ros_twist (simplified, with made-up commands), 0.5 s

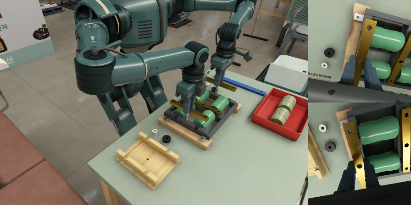R 385 -122 116, 0 0 -100, -1 100 0, 18. L 384 102 116, 0 0 -100, 1 -100 0, 18. Base. Camera 672 -632 600, -52 59 -62, 75 66 -1

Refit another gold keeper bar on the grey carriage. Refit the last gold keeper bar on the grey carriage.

right_twist: {linear: {x: 0.000, y: 0.000, z: -0.023}, angular: {x: 0.00, y: 0.00, z: 0.00}}
right_gripper: {position: 0.013}
left_twist: {linear: {x: 0.001, y: -0.001, z: -0.022}, angular: {x: 0.00, y: 0.00, z: 0.00}}
left_gripper: {position: 0.013}
cmd_vel: {linear: {x: 0.000, y: 0.000}, angular: {z: 0.000}}
